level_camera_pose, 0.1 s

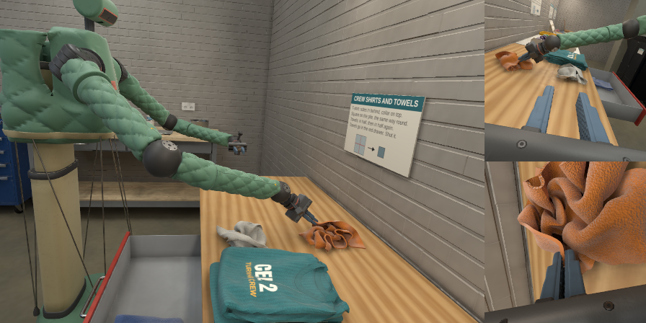R 339 525 1133, 78 62 11, -56 76 -32, 3. L 11 358 1646, 17 7 -98, -98 0 -17, 30. Base. Camera 1387, 2 24 97, 100 -7 0
R585631533578562511444576468003 L503589662517507402402500483030 B500500500

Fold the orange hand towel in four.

R585626533573567510436573476002
